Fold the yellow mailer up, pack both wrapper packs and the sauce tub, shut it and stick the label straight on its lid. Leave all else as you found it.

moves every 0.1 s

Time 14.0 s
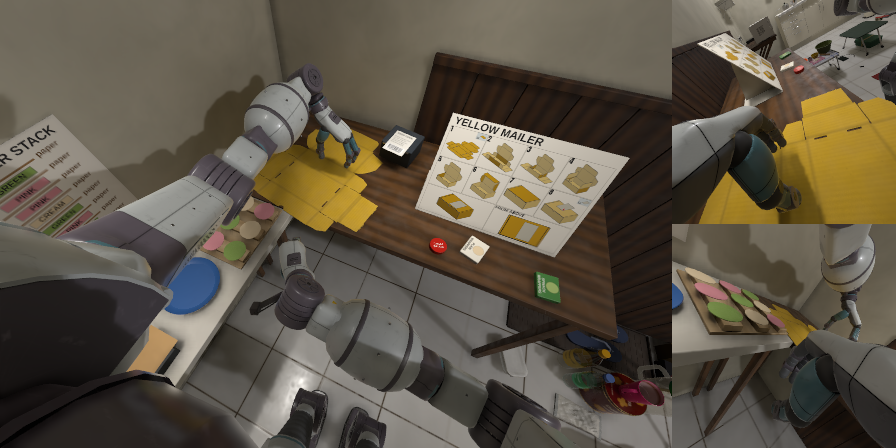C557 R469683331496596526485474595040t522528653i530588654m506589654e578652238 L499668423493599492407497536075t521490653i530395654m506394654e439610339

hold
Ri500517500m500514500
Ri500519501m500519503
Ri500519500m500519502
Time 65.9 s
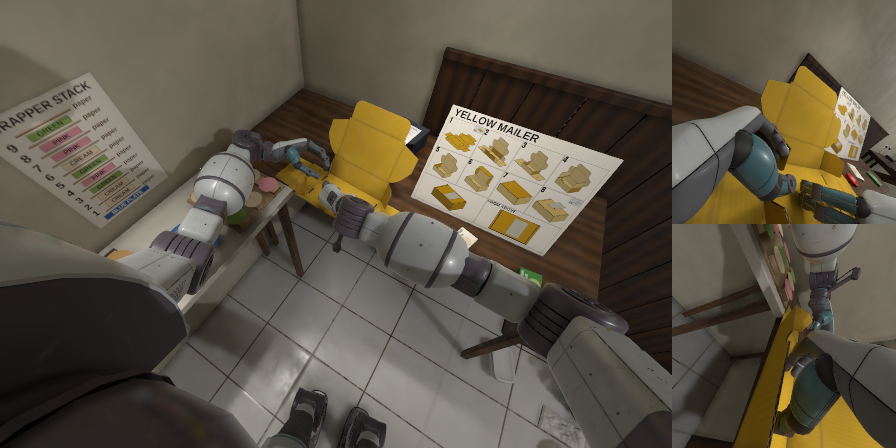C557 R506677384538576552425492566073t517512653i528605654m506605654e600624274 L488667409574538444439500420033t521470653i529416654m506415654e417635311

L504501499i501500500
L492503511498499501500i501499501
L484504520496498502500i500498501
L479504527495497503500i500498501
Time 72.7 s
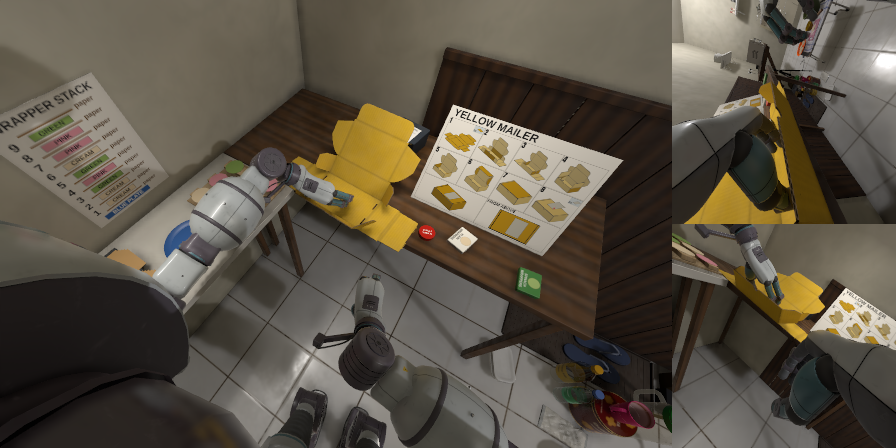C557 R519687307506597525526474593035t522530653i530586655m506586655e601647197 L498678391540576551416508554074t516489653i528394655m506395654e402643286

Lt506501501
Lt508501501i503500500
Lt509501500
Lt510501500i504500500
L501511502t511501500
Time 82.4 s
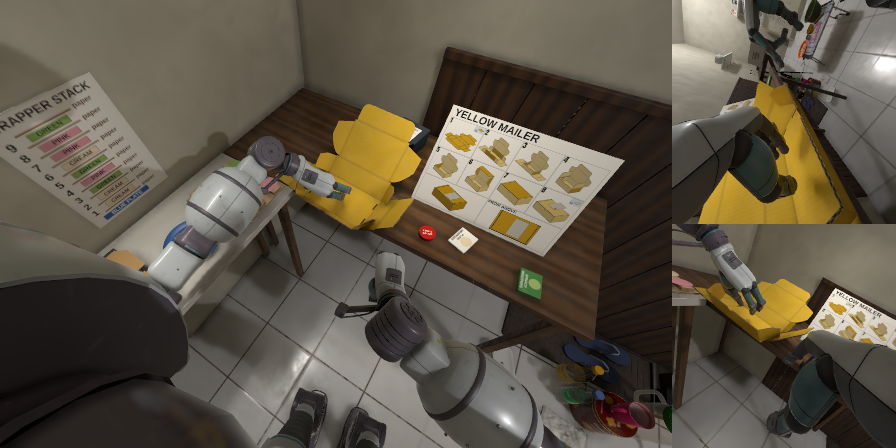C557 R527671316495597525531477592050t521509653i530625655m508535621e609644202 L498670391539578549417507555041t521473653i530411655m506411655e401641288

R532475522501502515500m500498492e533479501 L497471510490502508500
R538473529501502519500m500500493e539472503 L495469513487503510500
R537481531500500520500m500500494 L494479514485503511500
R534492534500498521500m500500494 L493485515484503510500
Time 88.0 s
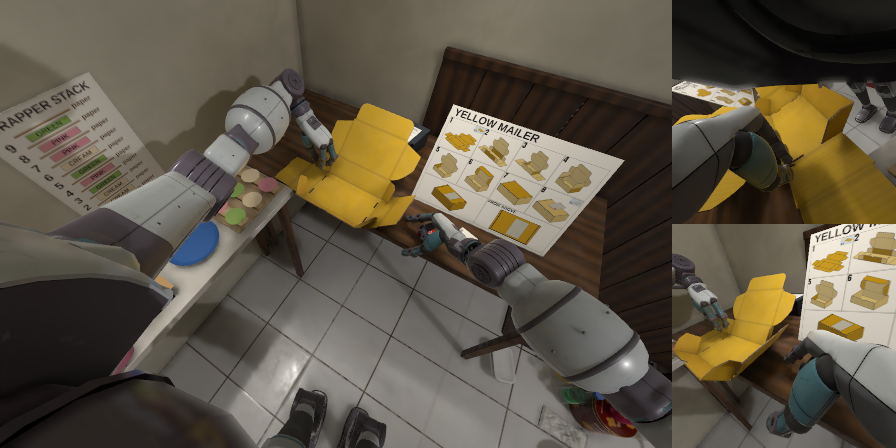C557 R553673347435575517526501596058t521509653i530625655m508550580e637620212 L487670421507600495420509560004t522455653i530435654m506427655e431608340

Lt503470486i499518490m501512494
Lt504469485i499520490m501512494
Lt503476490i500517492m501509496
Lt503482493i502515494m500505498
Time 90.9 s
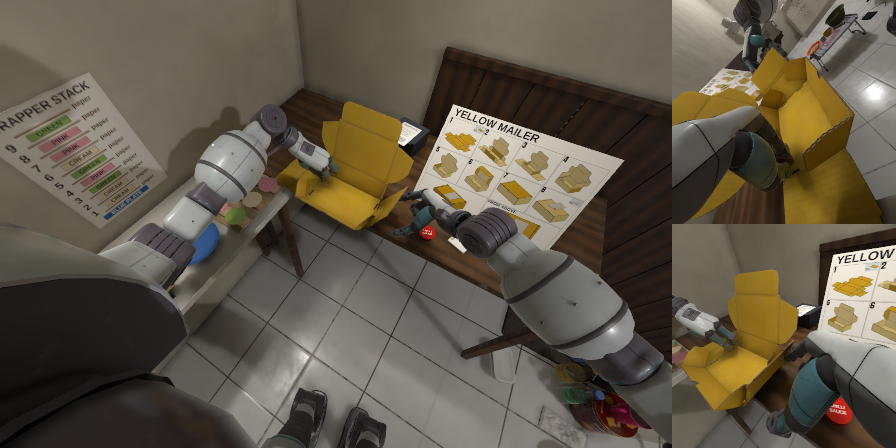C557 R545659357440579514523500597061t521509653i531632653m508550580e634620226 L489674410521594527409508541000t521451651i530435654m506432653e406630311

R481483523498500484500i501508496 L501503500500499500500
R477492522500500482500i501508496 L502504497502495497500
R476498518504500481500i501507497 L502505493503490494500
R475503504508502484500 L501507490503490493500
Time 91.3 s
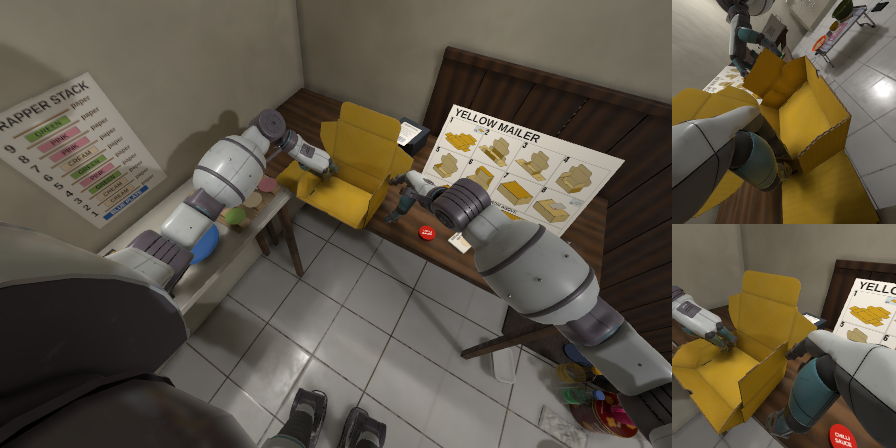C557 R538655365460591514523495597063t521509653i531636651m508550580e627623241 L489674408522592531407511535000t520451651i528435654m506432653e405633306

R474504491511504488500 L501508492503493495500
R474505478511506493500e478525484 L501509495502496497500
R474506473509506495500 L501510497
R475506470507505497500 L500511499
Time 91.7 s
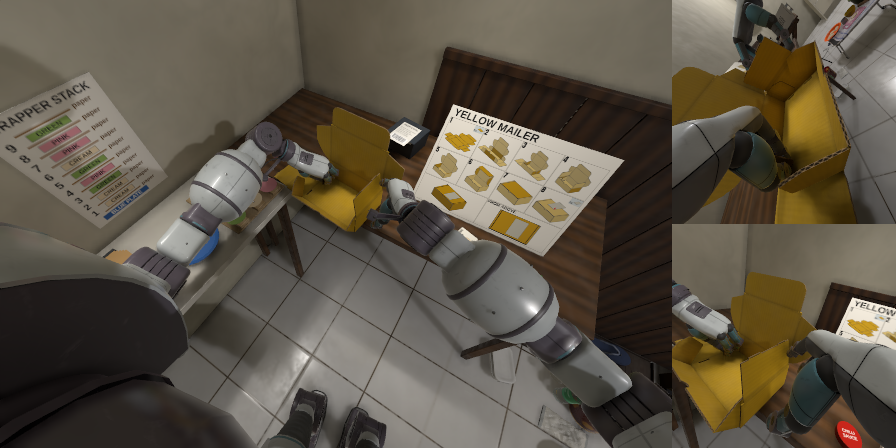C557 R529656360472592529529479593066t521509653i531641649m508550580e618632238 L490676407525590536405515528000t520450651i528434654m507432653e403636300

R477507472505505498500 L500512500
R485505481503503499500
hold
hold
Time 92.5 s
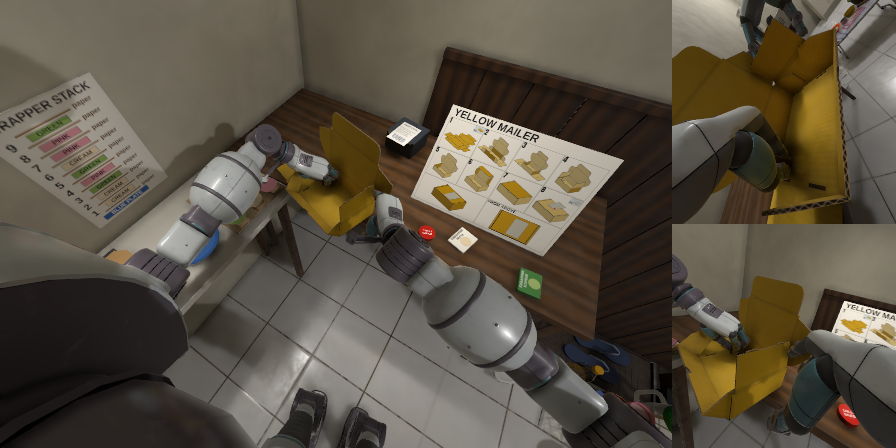C557 R523658353476590535533474591065t521509653i530640649m508550580e612638232 L489678406525590536405515529000t518450651i526434653m506431653e403637300

hold
R499501501
hold
Ri501497502
hold
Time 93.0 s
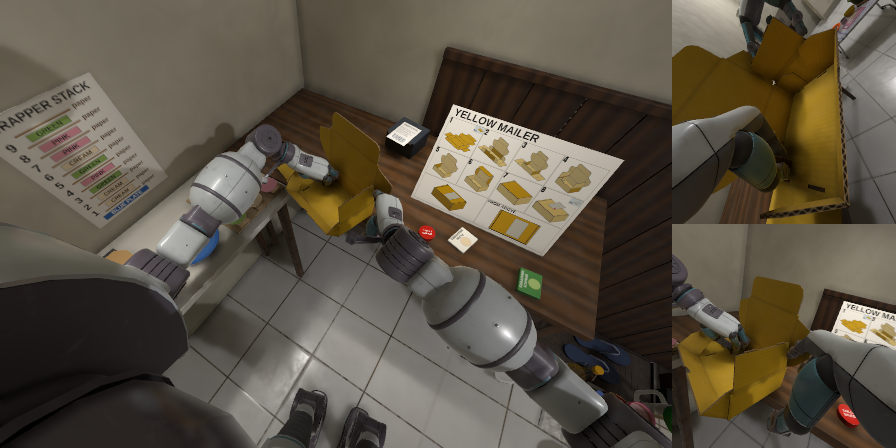C557 R523658352476590535533474591064t521509653i529638650m508550580e612638232 L489678406525590536405515529000t518450651i525434653m506431653e403637300

hold
hold
Ri501510495
Ri502509495
hold
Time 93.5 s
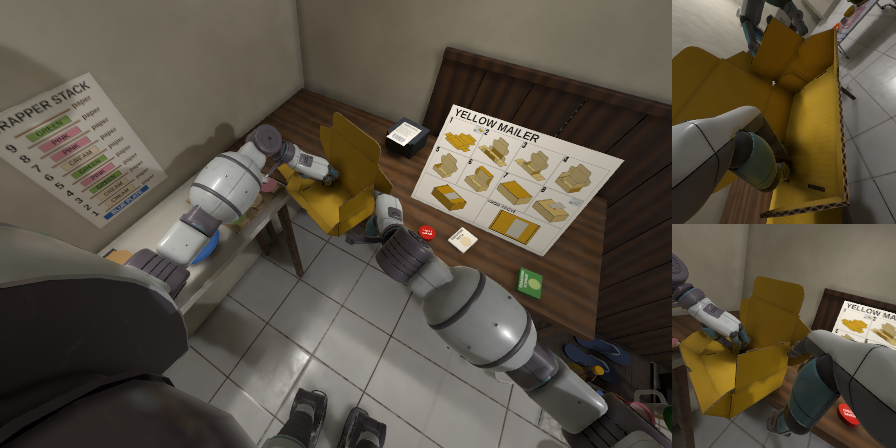C557 R523658352476590535533474591067t521509653i530643648m508550580e612638232 L489678406525590536405515529000t518450651i525434653m506431653e404637300

Ri503510494
Ri503511493
Ri502504498
Ri500493504
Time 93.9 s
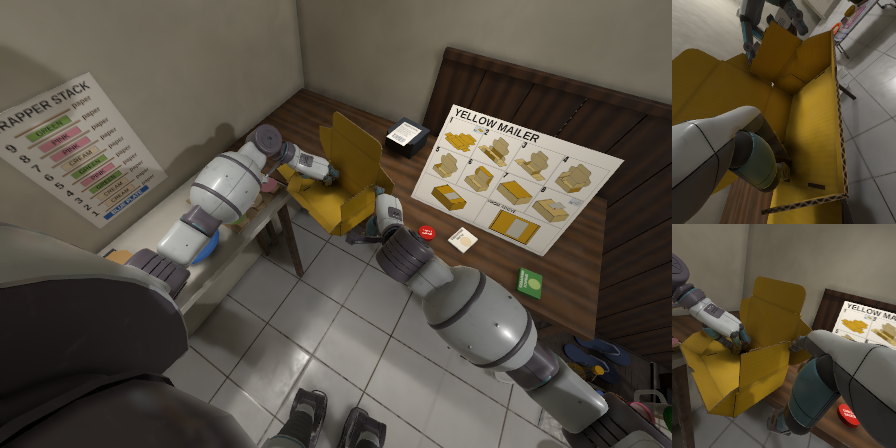C557 R523658352475590535532474591071t521509653i532652642m508550580e612638232 L490678406525590536405515529000t518450651i525434653m506431653e404637300

Ri498493505 Lt508472487i504522489
Ri497493504
Rt500499500i497492504
R499501501500500499500i498492504
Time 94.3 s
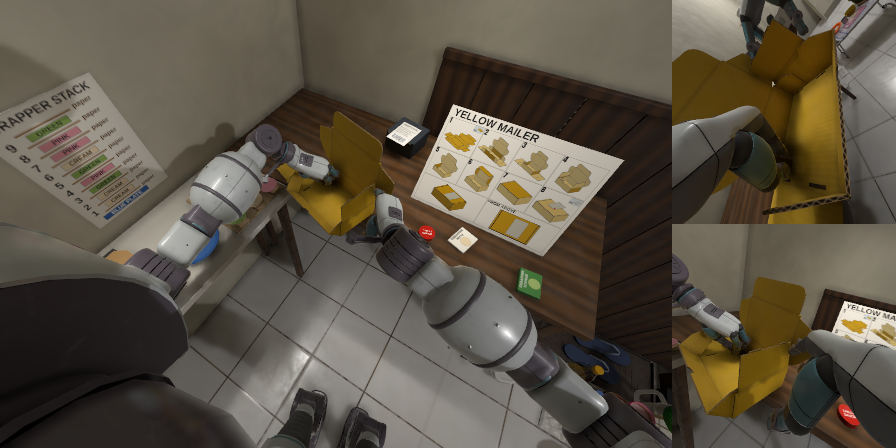C557 R523658353476590535532474591068t521509653i528645646m508550580e612638232 L490677407525590536405515528000t519450651i527434653m506431653e404637300

Ri500492504
Ri503493503
Ri507497502
R501501502i509500500 L500507501
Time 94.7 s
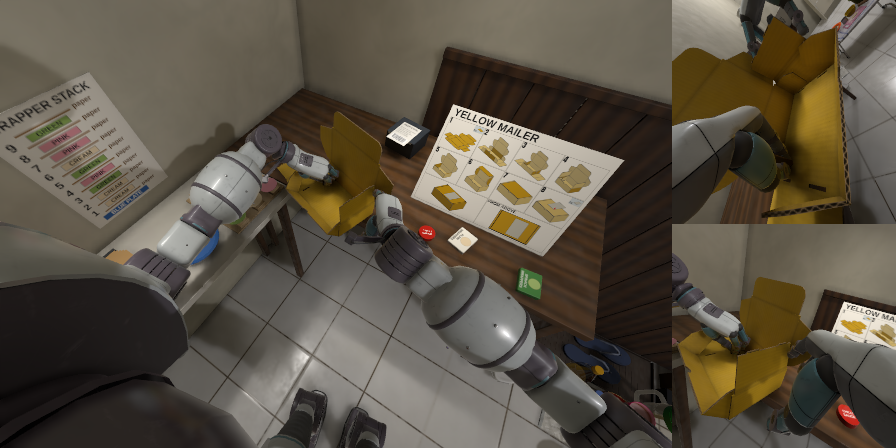C557 R523658352476590535533473591066t521509653i530640649m508550580e612638232 L489677407525590536405515528000t519450651i527434653m506431653e404637300

R503501504i508502499 L500505501
R506500507500498500500i505509495e509493503 L501503501499499501500
R509500509500496500500i500511494e514489504 L502503502499497501500
R512500510500495500500t500501500i493508495e517486504 L502503502499495501500
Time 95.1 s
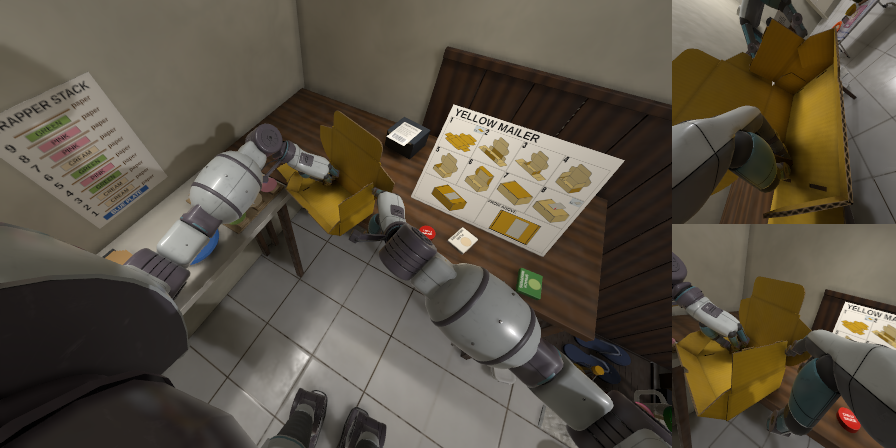C557 R525658354476591535531473591068t521508653i536644647m508550580e615636233 L490677407524590536405515527000t519450651i527434653m506431653e404637299

R513501510500494500500i488508494 L502504502499494500500
R513501510500494500500i488508494 L502503501499494500500
R512501510499494501500i491507494 L502504501499494500500
R512501511499494501500i499508495 L502503501499494500500
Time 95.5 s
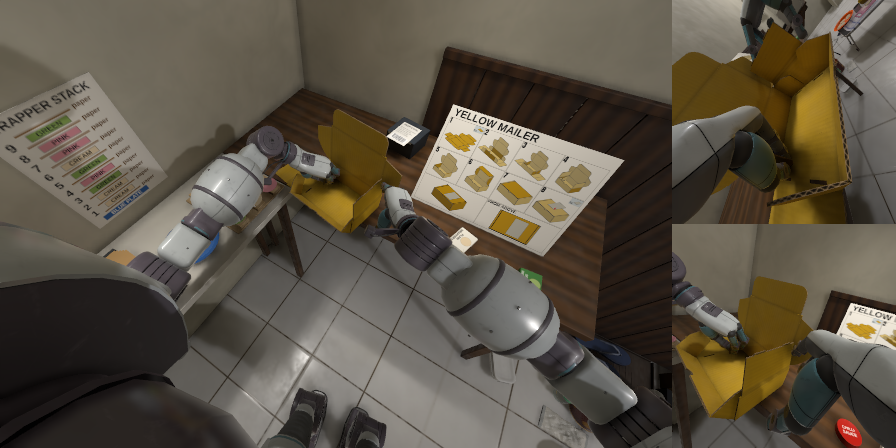C557 R529658358473591533523473593069t521509653i521649644m508550580e620631234 L490677407521590537403515519000t519450651i527434653m506431653e404638298

R512500511500494500500i510507496 L502503502500494500500
R511501510500494500500i513507497 L503503502500494500500
R511500511500494500500i513501500 L503504501499494500500
R512501511500494501500i512498501 L502504501499494500500
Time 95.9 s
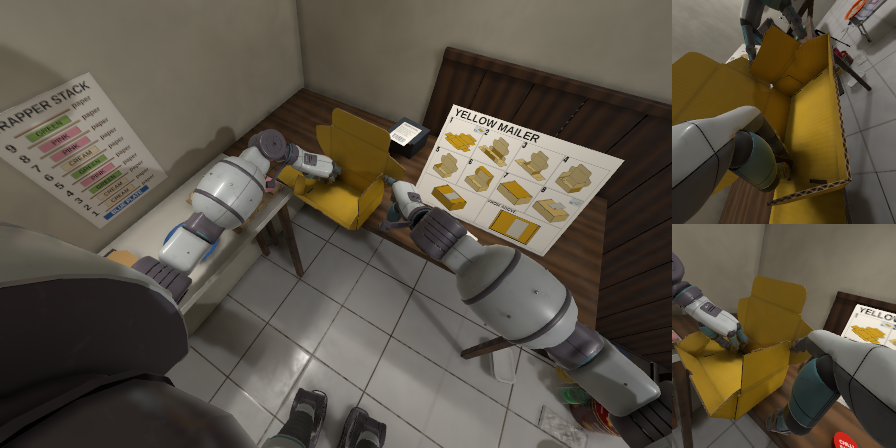C557 R534658362471591530516473595071t521509653i532653642m508550580e626626236 L491677408518590539402515511000t519450651i527434653m506431653e404639296

R511500511500494501500t500499500i509494503 L502504501499494500500
R509501509500495500500i502496502 L502503501500495500500
R504501505500497500500i493502499
Ri488508495
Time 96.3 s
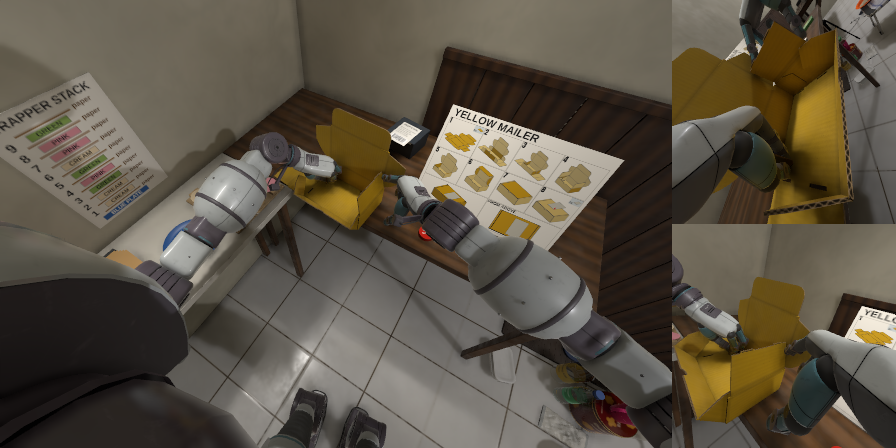C557 R537658366468590529510473596067t521509653i537643648m508550580e629622238 L492677408516590540401515505000t519450651i527434653m506431653e405640294

Ri488508494
Ri488507494 L500503501
Ri492507494 L500503501
Ri500508495
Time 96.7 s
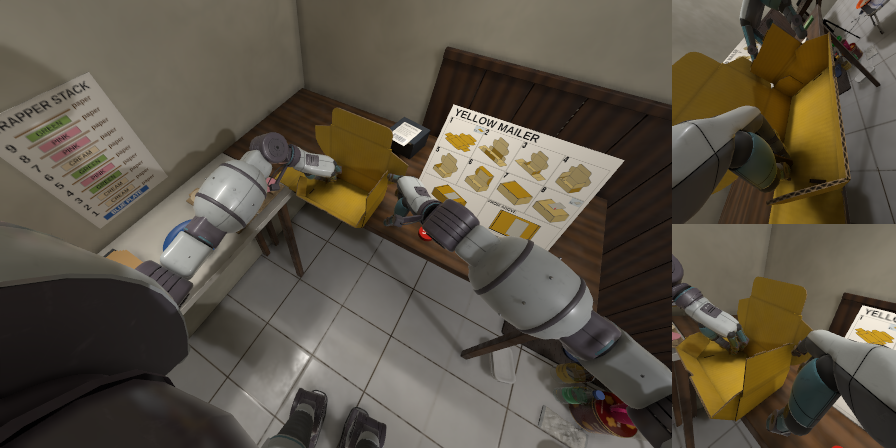C557 R537658365468590529510473596070t521508653i521649643m508550580e629622237 L492677408516590540401515505000t519450651i527434653m506431653e405640294

Ri511508496
R500500500i513505498
R504500499i512497502 L500506501
R507500497i511488507e508494496 L500509501
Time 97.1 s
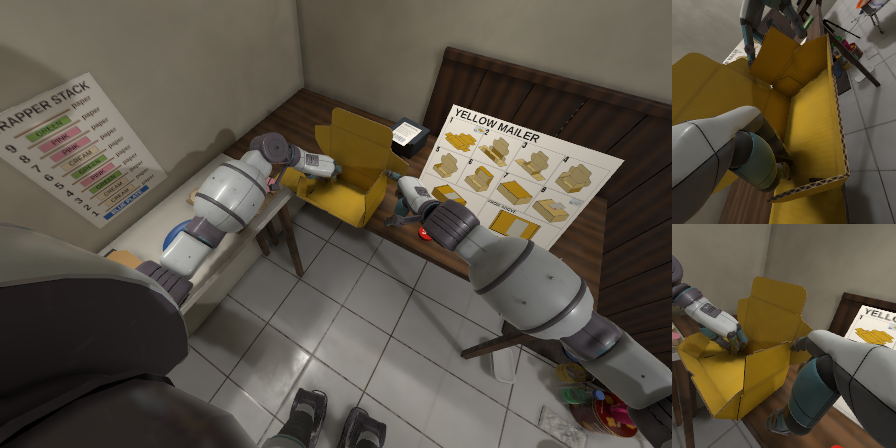C557 R538658365468590529510473596073t521509653i533654641m508550580e630622237 L492677408516590540401515505000t519450651i527434653m506431653e405640294

R508501494i507485508
R505502493i502492505 L500509501499500501500
R500503492i494493504 L500509501
R495502492i488493503 Li501521491
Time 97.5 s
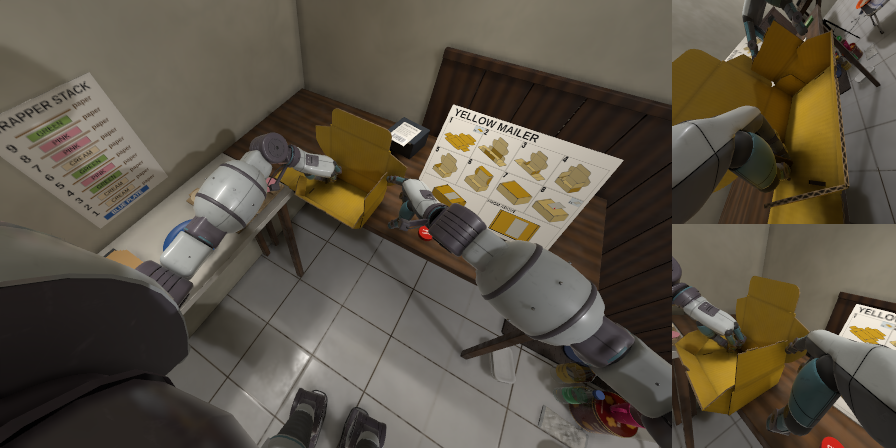C557 R540658363468590529510473596068t521509653i536645647m508550580e632620235 L491678409516590540401515505000t518450651i527435653m506430653e405640295

R492501493i488493503
R491501496i488494502
R493502498i494497501
Ri502507497
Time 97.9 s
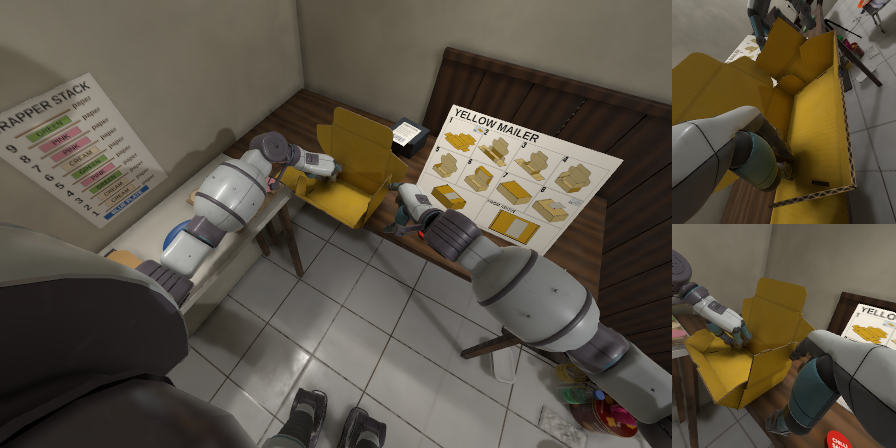C557 R537659360468590529510473596065t521508653i521637649m508550580e631622234 L492677409516590541401516505000t521450651i533436654m506430653e405640295

Ri512516492
Rt500501500i513515492
Ri513512493
Ri513508495
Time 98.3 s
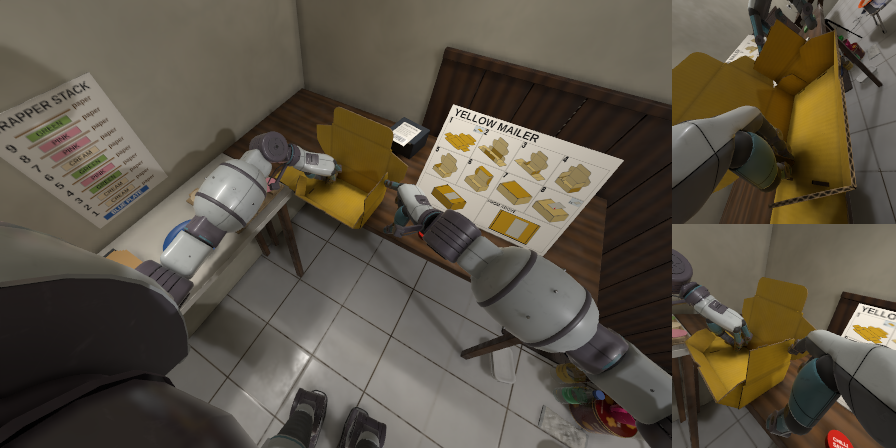C557 R537659360468590528510473596070t521509653i533649644m508550580e631622234 L492677409516590540401516504000t521450651i533436654m506430653e405640295

Ri508507495
R499499503i499503498
Ri488497502
R499499503i488497502
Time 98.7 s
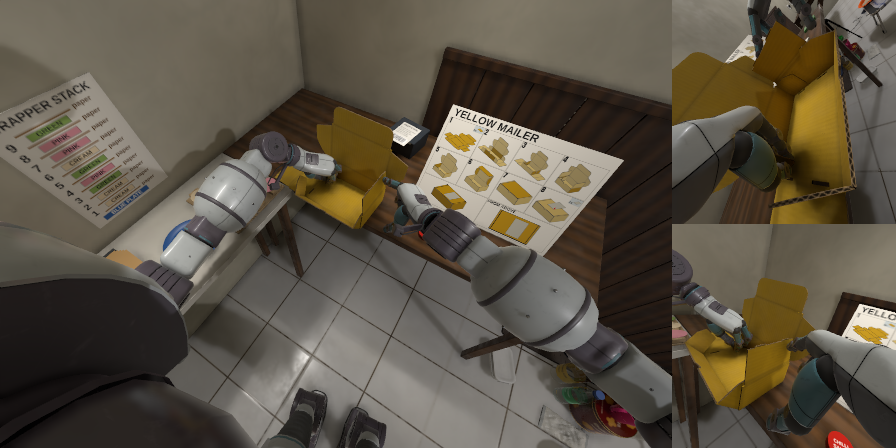C557 R537658360468590529510473596071t521509653i535652643m508550580e630622234 L492677409516590540401516504000t521450651i534436654m506430653e405640295

Rt500499500i492497501
Ri495498500
Ri495498500
Ri494498500
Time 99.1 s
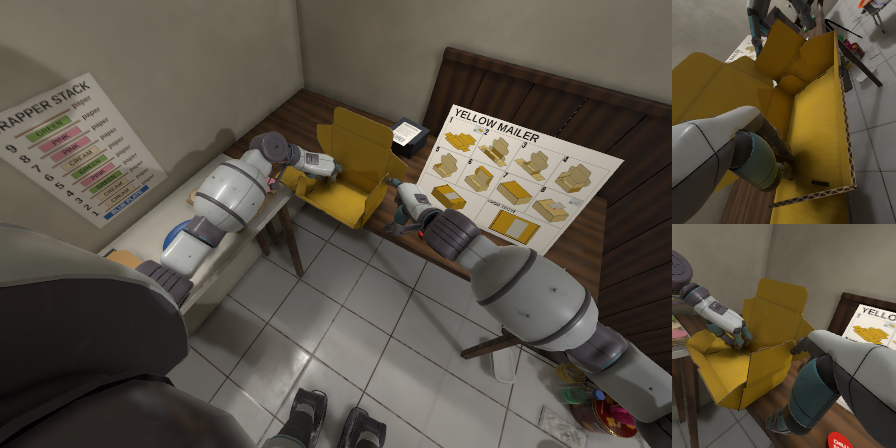C557 R537658360468590529510473596070t521509653i525648644m508550580e630622234 L492677409516590540401516504000t521450651i534436654m506430653e405640295

hold
hold
Rt500503500i508492505
Rt500499500i509486507
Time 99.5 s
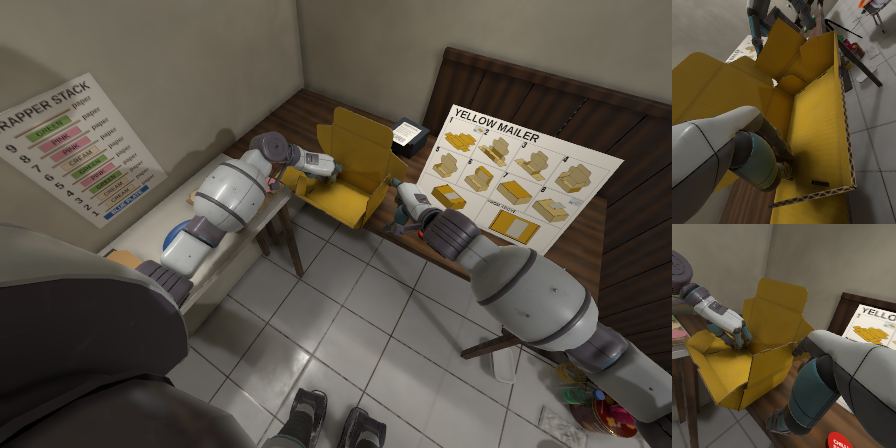C557 R537658360468590529510473596068t521509653i522646645m508550580e630622234 L492677409516590540401516504000t521450651i534436654m506430653e405640295

Rt500499500
Rt500499500i502493503
hold
hold
hold
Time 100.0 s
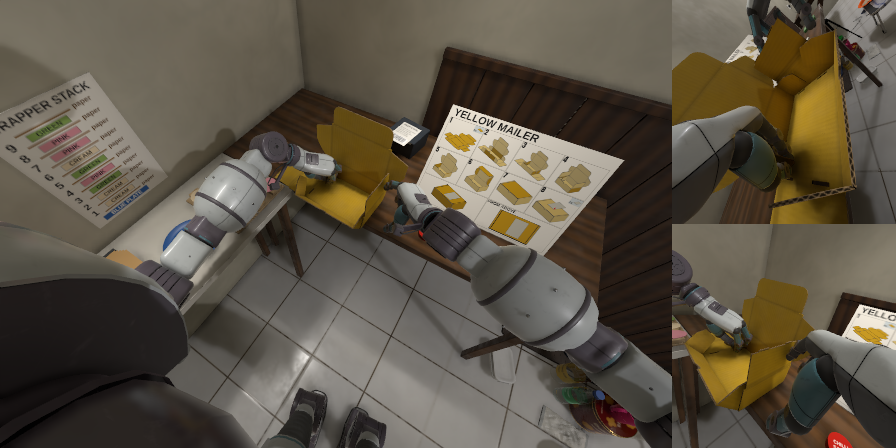C557 R537658360468590529510473596062t521509653i529633651m508550580e630622234 L492677409516590540401516504000t521450651i534436654m506430653e405640295

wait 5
R500502501
hold
hold
hold
Ri501484504
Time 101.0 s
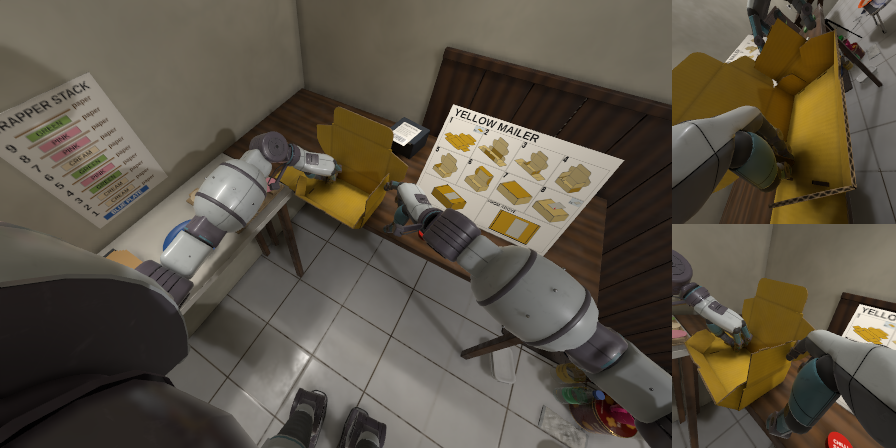C557 R537658360468590529510473596062t521509653i529633651m508550580e630622234 L492677409516590540401516504000t521450651i534436654m506430653e405640295

hold
Ri501487503
hold
hold
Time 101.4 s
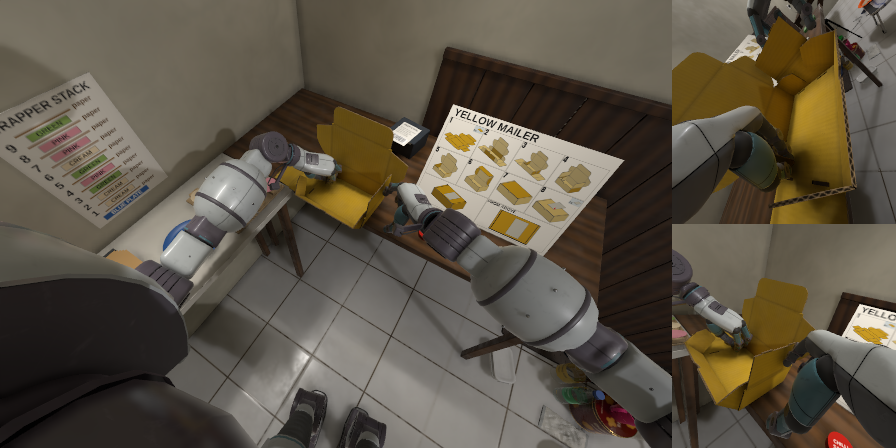C557 R537658360468590529510473596054t521509653i529617655m508550580e630622234 L492677409516590540401516504000t521450651i534436654m506430653e405640295

hold
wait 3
R486503494501507499500 L499515499
R473504488502514499500 L499517499
R464505484503518498500e451545491 L499517498
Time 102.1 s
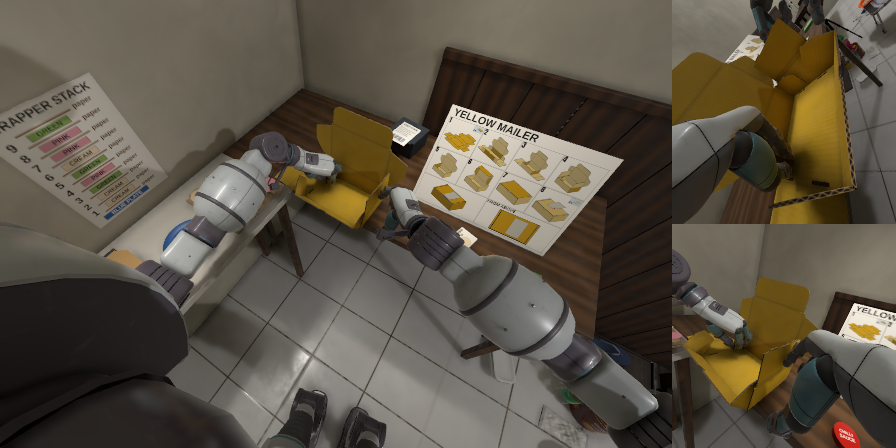C557 R531659357472590533521472594054t521509653i529617655m508550580e624629233 L491677409516590541401516504000t521450651i534436654m506430653e405640295

R467503487504519497500e448541494
R471504491504520497500e446538496
R475504493504520497500
R480504498504520497500
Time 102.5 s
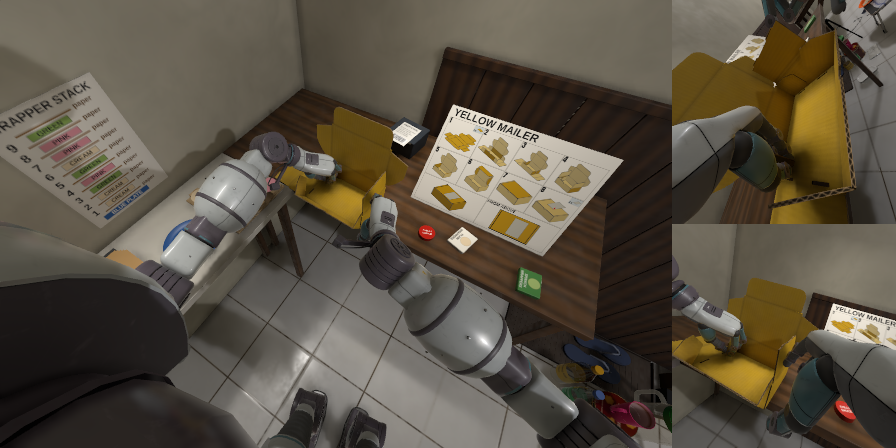C557 R521660354485589544544466583054t521509653i529617655m508550580e604644230 L492677409516590541401516504000t521450651i534436653m506430653e405640295

R483504501503519496500
R486504503503519496500
R488503503503520496500e452516509
R489503503503520496500
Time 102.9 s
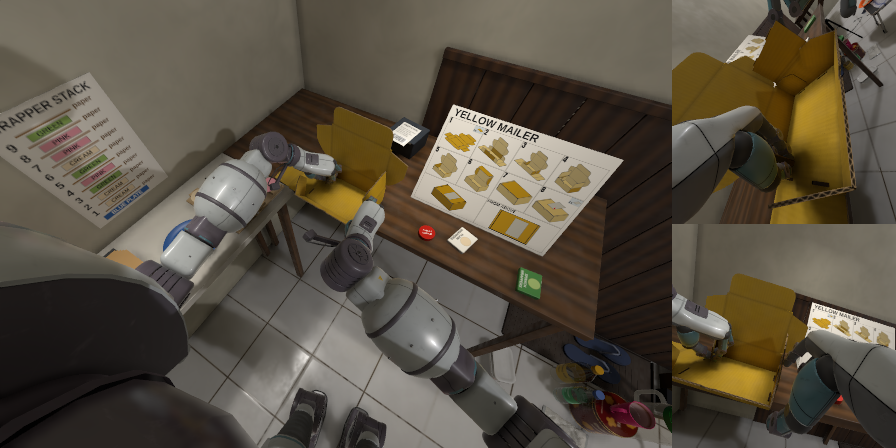C557 R517661354501587550563461567054t521509653i529617655m508550580e584652231 L492677409517590541401516504000t521450651i534436654m506430653e405640295

R490502504503520495500
R489503504502519495500
R490503505502519495500
R496503509501515495500e469501516
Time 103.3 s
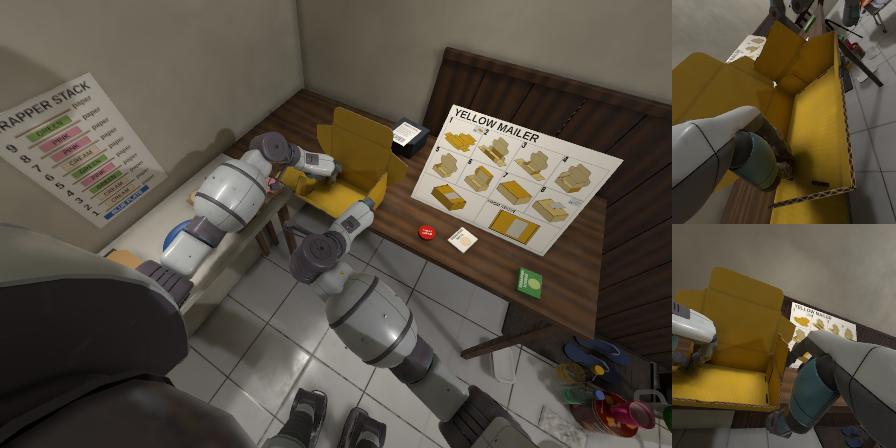C557 R514661355519585550575455548054t521509653i529617655m508550580e566656236 L492677409517590541401516504000t521450651i534436654m506430653e405640295

R503502514501509495500e484498517
R511501519e499496515
R514502522499501498500e504496513
R513501523499503497500t500501500e500495516
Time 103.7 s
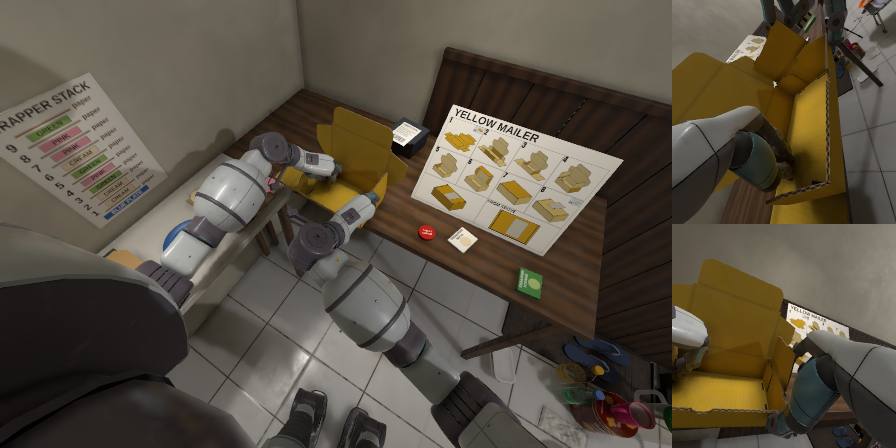C557 R518661362525584549576452544055t521508653i529617655m508550580e563654242 L492677409516590541401516504000t521450651i534436653m506430653e405640295

R509502521499506496500t500502500
R504502514t501503500
Rt502505500
Rt504505501
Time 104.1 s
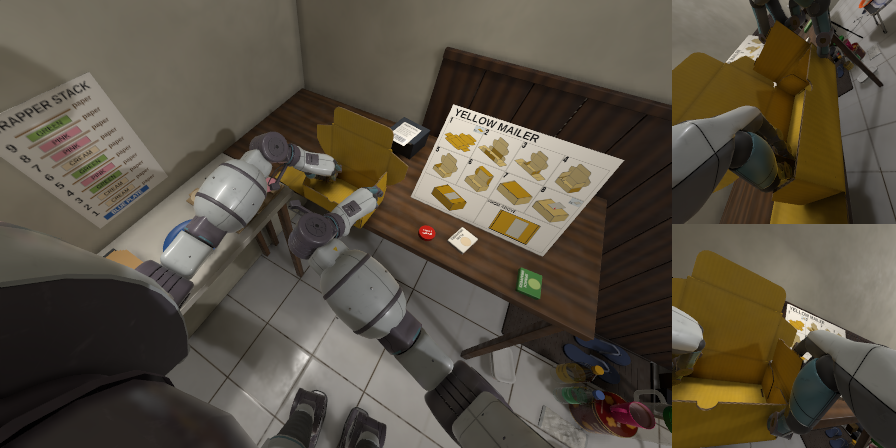C557 R521661366530583547576450540054t520509653i530617655m508550580e561653246 L492677409517590541401516504000t521450651i534436654m506430653e405640295

Rt505505501
hold
hold
hold
hold
